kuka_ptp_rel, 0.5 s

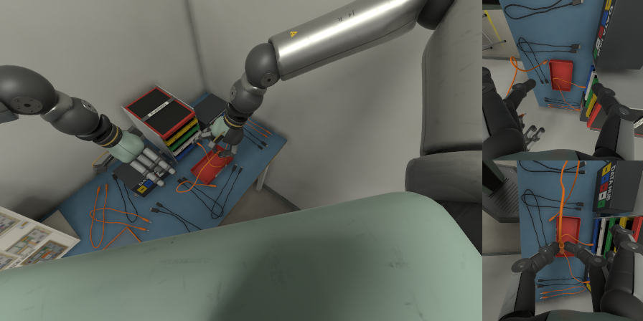R joints 111 27 -118 121 -42 6 132, 431 7 265, 0 39 -92, 63 72 30, 3, tips 0 -13 145, 23 79 144, 0 8 147, -23 80 145. L joints 116 59 -122 127 -61 9 13, 436 218 263, 4 -25 -97, 81 58 -12, 91, tips 0 58 145, 23 -103 129, 0 -51 147, -23 -102 129. Torso joints 888. Base. Camera 120 -11 756, 47 -9 -88, -19 -98 0

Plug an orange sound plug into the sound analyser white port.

R: PTP_REL {A1 11.53, A2 0.64, A3 1.02, A4 4.10, A5 -2.39, A6 0.54, A7 -25.51}
R: GRIP(0.0)
L: PTP_REL {A1 -9.13, A2 3.98, A3 2.32, A4 -0.21, A5 11.37, A6 -0.55, A7 41.38}
L: GRIP(57.0)
L: SET_thumb({thumb_x 0.0, thumb_y -11.8, thumb_z 0.4})
L: SET_middle({middle_x 0.0, middle_y 17.1, middle_z 0.0})
